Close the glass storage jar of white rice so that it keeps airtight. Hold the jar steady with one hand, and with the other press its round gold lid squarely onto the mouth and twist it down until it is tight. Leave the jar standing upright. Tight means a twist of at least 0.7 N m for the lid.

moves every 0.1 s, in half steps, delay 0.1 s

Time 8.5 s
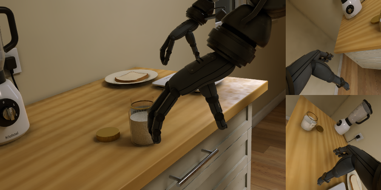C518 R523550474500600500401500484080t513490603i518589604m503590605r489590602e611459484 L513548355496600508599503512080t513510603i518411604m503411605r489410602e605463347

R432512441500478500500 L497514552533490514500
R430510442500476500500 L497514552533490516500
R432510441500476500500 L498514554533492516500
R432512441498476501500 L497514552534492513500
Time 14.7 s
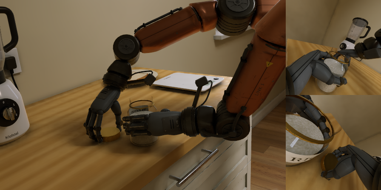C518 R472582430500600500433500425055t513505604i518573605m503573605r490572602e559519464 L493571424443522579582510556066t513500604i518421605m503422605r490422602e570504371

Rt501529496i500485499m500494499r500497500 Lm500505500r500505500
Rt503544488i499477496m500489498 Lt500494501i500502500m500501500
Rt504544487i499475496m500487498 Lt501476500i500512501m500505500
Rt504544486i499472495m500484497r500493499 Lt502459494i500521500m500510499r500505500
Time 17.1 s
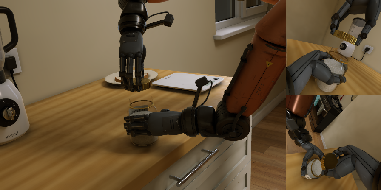C518 R495548420500600500487500401051t514508605i518571605m503572605r489567602e567496469 L493571424443522579582510556058t513496604i517425605m503426605r489425602e570504371

hold
hold
Rt500543485i499473494
hold
hold
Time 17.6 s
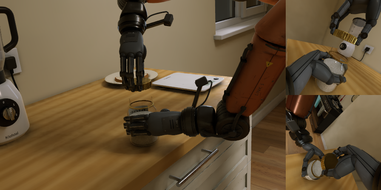C518 R495548420501600500488500401051t513508605i518571605m503573605r489567602e566497469 L493571424443522579582510556058t513496604i517425605m503426605r490425602e570504371

L502498499
hold
hold
R502508505
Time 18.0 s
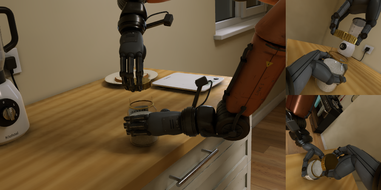C518 R495548420501600500488500401051t511508604i518571605m503572605r489567602e566497469 L493571424443523579582510556058t513496604i517425605m503426605r489425602e570504371

R505518511
R507526510t504544486i499474495
R505528506 L503498501
R502524504
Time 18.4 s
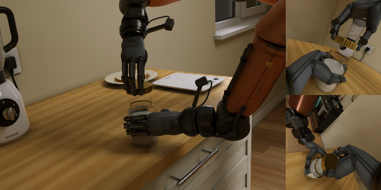C518 R495551422501600500488500401051t511508604i518571605m503572605r489567602e567497471 L493571424443522579582510556058t513496604i517425605m503426605r489425602e570504371

R500518500
R502514499
R503514501
R503516501
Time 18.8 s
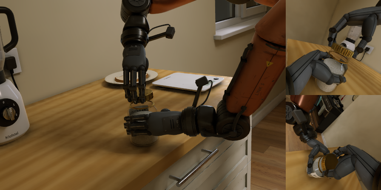C518 R495556422500600500487500401051t511508604i518571605m503572605r489567602e566499472 L493571424443522579582510556058t513496604i517425605m503426605r490425602e570504371

R500516500t505544486
R498508501501500502500
hold
hold
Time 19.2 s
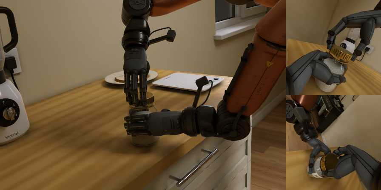C518 R496557422500600500488500401051t513508605i518570605m503572605r489567602e566499472 L493571424443522579582510556058t513496604i517425605m503426605r489425602e570504371

hold
R501508502500516500500
R500508500502536499500
R499508498502558499500
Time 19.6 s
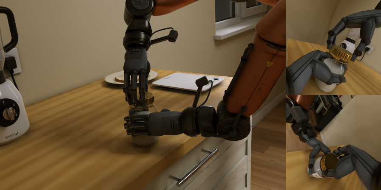C518 R496557422500600500480500402051t513508605i518570605m503572605r489567602e567498473 L493571424443522579582510556058t513496604i517425605m503426605r489425602e570504371

R501508497500576500500
R500510496500586500500
R498510495501588497500
R498510496501584497500
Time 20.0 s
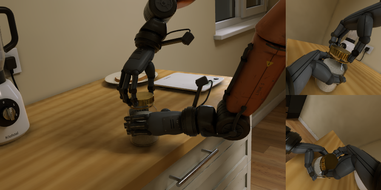C518 R495558421500600500430500429051t513507605i518570605m503572605r489566602e574484471 L493571424444522579582510556058t513496604i517424605m503426605r489425602e570504371

R497510497500582500500
R497510499500580500500
R497510499502580499500e527490361
R496510500502582499500
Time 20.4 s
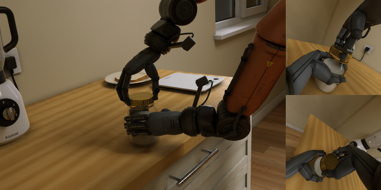C518 R495558421501600499402500481051t513507605i518570605m503572605r489566602e581473448 L493571424444522579582510556058t513496604i517424605m503426605r489425602e570504371

R496508500502586499500
R496506500503588501500
R496506500501588502500
R494506501500588500500
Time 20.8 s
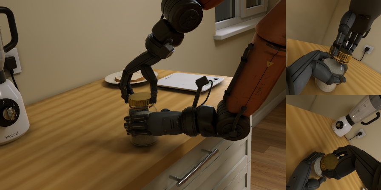C518 R494558421500600500410500544051t512507605i518570605m503572605r489566602e587478419 L493571424444522579582510556058t513496604i517424605m503426605r489425602e570504371

R495506502500588500500
R496506502502580499500
R498508501502566499500
R498508501500544500500
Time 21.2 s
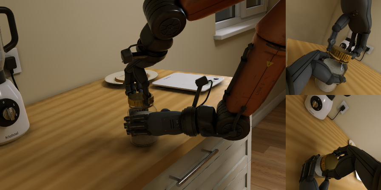C518 R493558421500600500451500587051t511507604i518570605m503572605r489567602e583494408 L493571424444522579582510556058t513496604i517424605m503426605r489425602e570504371

R500506500500520500500
hold
Rt506544485r501494500
Rt506544486i498476495m501486497r501495500
Rt503522497i499488499m501493499r501497500 Lt501456488i501524498m501514497r500508500
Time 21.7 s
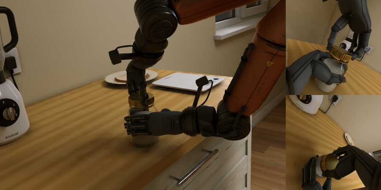C518 R494558422500600500464500593051t511507604i518570605m503572605r489567602e579500409 L493571424444522579582510556058t513496604i517424605m503426605r489425602e570504371

Rt500499500i501500500m500500501r500500499
Rt500498500i501502500m500502500r500502500
Rt500497500i500504500m500504500r500505500
Rt501489499i499512500m500512500r500512500
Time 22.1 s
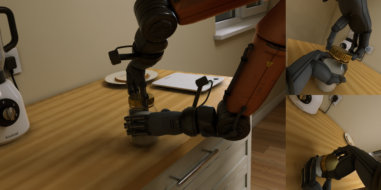C518 R493558422500600500464500593055t511504604i519571605m503573606r489568602e579500409 L493571424443522579582510556058t513496604i518425605m504426605r489425602e570504371

R500500500m500512500r500512500
Rt501495500i500505500m500505500
Rt501501501m500498500
R502498499500482500500
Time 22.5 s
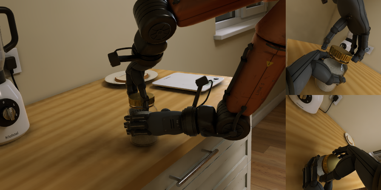C518 R493559422500600500464500593076t512495604i518582605m503584606r489580602e579500409 L493571424443522579582510556058t512496604i518425605m504425605r489424602e570504371

R503498501500450500500i500499500
R503496501498422501500t500501500
R503496501498406501500t500501500
R502498504500398500500
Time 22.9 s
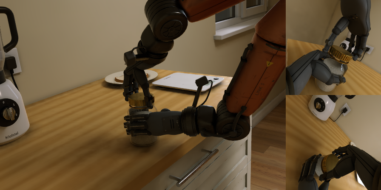C518 R493559422501600500435501576071t512497605i518581606m503581606r489581602e584490409 L493571424443522579582510556058t512496604i518425605m504425605r489424602e570504371

R501500502500394500500
R503500501498400501500
R503498501498408501500 Lt503456489
R500496500498414501500
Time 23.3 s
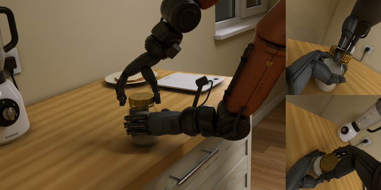C518 R494559422501600500400501509070t512498605i518580606m503581606r489581602e584474431 L493571424443522579582510556058t512496604i518425605m504425605r489424602e570504371

R498496501498416501500e469520637
R499496503498418501500
R500498500498412501500
R500496504497404499500
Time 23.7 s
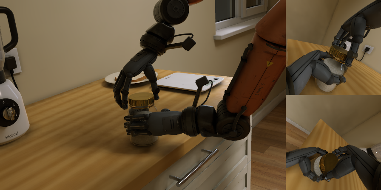C518 R494559421500600501415501447070t512498605i518580606m503581606r489581602e577477460 L493571424443522579582510556058t512496604i518425605m504426605r489425602e570504371

R501498506497406499500
R500500504497418499500
R501500502497442499500
R503500501500474500500 Lt504455489
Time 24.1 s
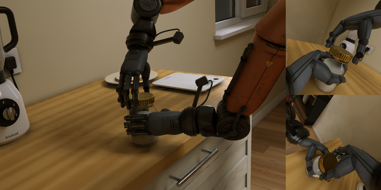C518 R494558422500600500468500405070t512498605i518580606m503581606r489581602e569494473 L493571424443522579582510556058t512496604i518425605m504426605r489425602e570504371

R503500501
hold
hold
Rt500504500i500496500m500496500r500495500
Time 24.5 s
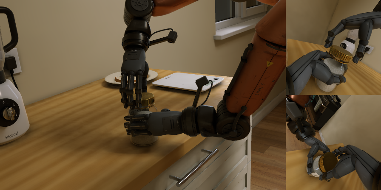C518 R494558422500600500479500402070t512498605i518580606m503581606r489581602e567497472 L493571424443522579582510556058t513496604i518425605m504426605r489425602e570504371

hold
Rt500504500i500496500m500496500r500495500
Rt500504500i500496500m500495500r500495500
Ri500496500r500495500
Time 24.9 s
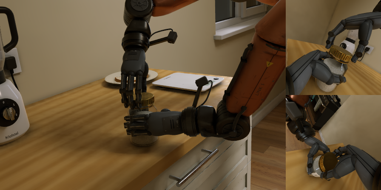C518 R494558422500600500479500402061t513502605i518576606m503577606r489576602e567497472 L493571424443522579582510556058t513496604i518425605m504426605r489425602e570504371

Rt500504500i500496500m500495500r500495500
Ri500496500m500495500r500495500
Rt500499500i499500500m500495500r500495500
Rt500498500i500501500m500495500r500495500
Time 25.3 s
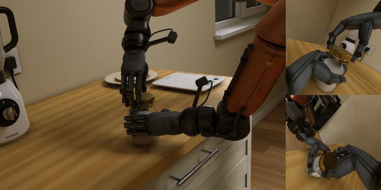C518 R494558422500600500479500402055t513504605i518573605m503571606r489569602e567497472 L493571424443522579582510556058t513496604i518425605m504426605r489425602e570504371

Rt500509500i500496500m500498499r500498500
Rt502528497i500486499m500494499
Rt503542490i499477496m501488497
R502500499500508500500t504543487i499475495m501486496
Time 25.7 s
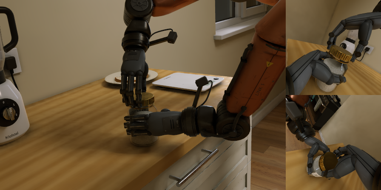C518 R494558422500600500479500402051t512507605i518572605m503570606r489566602e567497472 L493571424443522579582510556058t513496604i518425605m504426605r489425602e570504371

R502502499500524500500t504543487i499473495m501483496r500498500
R502504499500546500500i499473494
R502504499500568500500
R504504498500582500500t505543486
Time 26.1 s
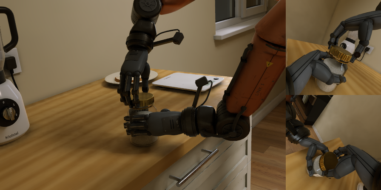C518 R494558422500600500455500411050t511507605i518571605m503570605r489565602e570492473 L493571424443522579582510556058t513496604i518425605m504426605r489425602e570504371

R504506498500588500500
R504506498500588500500
R502506499502584499500
R502506499501582497500e532468370 Lt503456488i499524498r501508500
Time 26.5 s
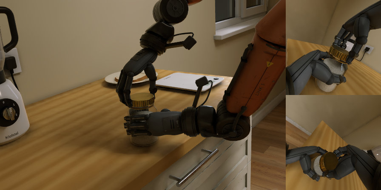C518 R495559422500600500410500456050t510507604i518571605m503570605r489565602e578477461 L493571424444522579582510556058t513496604i518425605m504426605r489425602e570504371

R502506499500582500500t508543486i499474495m500484496 L500498500
R502504499501580502500
R502502499503572501500
R501502497502560499500
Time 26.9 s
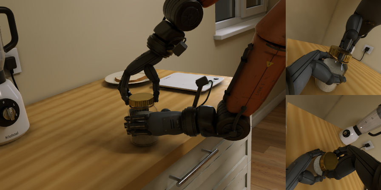C518 R495559422500600499401500514050t511507604i518571605m503570605r489565602e585473432 L493571424444522579582510556058t513496604i517425605m504426605r490425602e570504371

R501502497502548499500
R501502497502542499500
R501502497500540500500t510543486
R501502497500534500500
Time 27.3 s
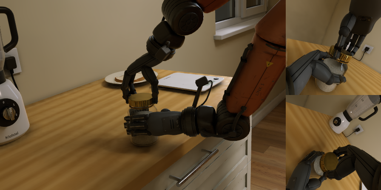C518 R495559422500600500412500547050t507508604i519571605m503571605r489565602e588480416 L493571424444522580583510555058t513496604i517425605m504426605r490425602e570504371

R502500499502520499500t515543487m500482496r500499500
Rr501493499
Rt517543486
hold
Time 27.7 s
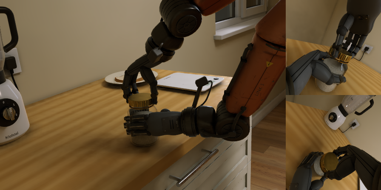C518 R495559422500600500417500556050t506508604i520571605m504571605r489564602e588483411 L493571424445523580583510555058t513496604i517425605m504426605r490425602e570504371

R502502499500508500500t517544486i497473494r500497499
R502502499500518500500r500498500
R502502499499528498500t517544485
R502502499499532498500
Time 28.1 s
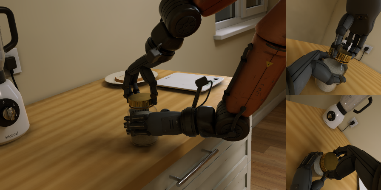C518 R495559422500600501421499562050t507508604i520571605m504571605r489564602e588484410 L493571424445523580583510554058t513496604i517425605m504426605r490425602e570504371

R502502499500530500500t519544485i496473494r500497499
R502502499500520500500
hold
Rt521545484m499482496r500496499
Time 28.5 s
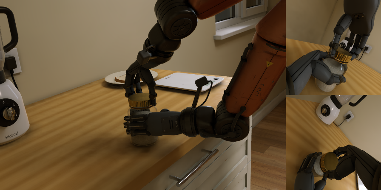C518 R495559422500600501430499572050t507507604i519571605m504571605r489564602e587488408 L493571424446523581584510554058t512496604i518425605m504426605r490425602e570504370

hold
Rt514531494i498482498m499488498r500497500 Lt502470496i500516500m499509499r501505500
Rt504507500i499496500m500497500r500499500 Lt500493500i500504500m500502500r500501500
R501500502t500498500i500501500m500501500r500502500 L502498499t500502500i500499500m500499500r500498500
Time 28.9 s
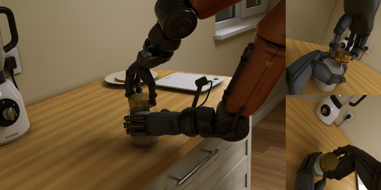C518 R495559422500600501430499572051t507507604i520571605m504571605r489563602e587488408 L493571424446523581584510554059t512496604i518424605m504425605r490424602e570504370

R501498502t500497500i499504500m500504500r500504500 Lt500503500i500497500m500497500r500496500
Rt502493499i499507500m500507500r500510500 Lt500507499i500495500m500494500r500494500
Rt505483498i499516499m500518500r500519500 L503500501t501516497i500487498m500485499r500487500
Rt505486500i499512500m500513500r501516500 Lt501513498i500488498m500488500r500490500
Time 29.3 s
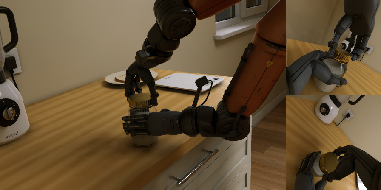C518 R495559422500600500432500574063t507501604i519577606m504577606r489571602e586489408 L493571424444522580583510555070t512503604i518418605m504420606r490419602e570504371

Rt504494500i499505499m500506499r501511500 Lt500506500i500492498
R502492499t503501501m500499499r501505500 L503498497i500499500
R502478499 L511498484t500498501i500502501
R503460501t501502501r500501500 L521494469e506482484
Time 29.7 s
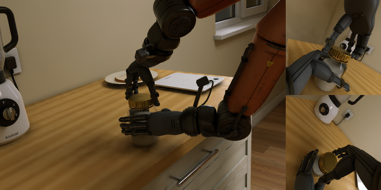C518 R495558422500600500433500574080t512491603i518583606m504586605r490586602e586489408 L494571423443522579582510556080t512512603i518409603m504410605r490411602e570504371

R510438507 L533490452e510472474
R522422514 L544488441
R537424523 L548482435
R545434528 L546476436
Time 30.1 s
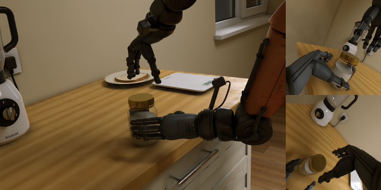C518 R498544424500600500433500574078t513493604i518582606m504585605r490586602e590482410 L501569412443523579582510556080t513511603i518411604m504410605r490410602e572498365

R544446531 L539474445
R541456528 L531474457
R532466523 L525480467
R523476516 L518486477
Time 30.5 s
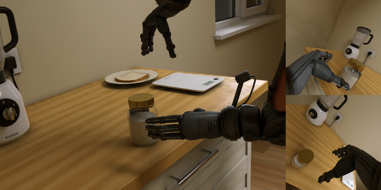C518 R507533430500600500433500574078t513493604i518582606m504585605r490586602e600471414 L510563401443522579582510556080t513511603i518411604m504410605r490410602e577491356

L508492488
hold
R500500500
hold
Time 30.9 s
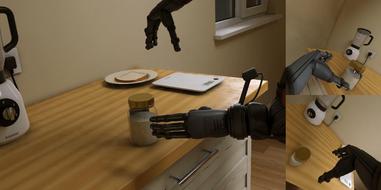C518 R509531432500600500433500574078t513493604i518582606m504585605r490586602e603468415 L511562398443522579582510556080t513511603i518411604m504410605r490410602e579488353

hold
hold
R500498500
hold
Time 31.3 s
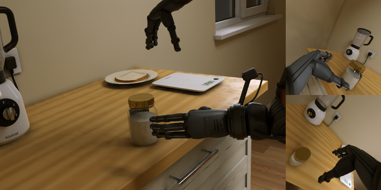C518 R509531432500600500433500574078t513493604i518582606m504585605r490586602e603468415 L511562398443522579582510556080t513511603i518411604m504410605r490410602e579488353

hold
hold
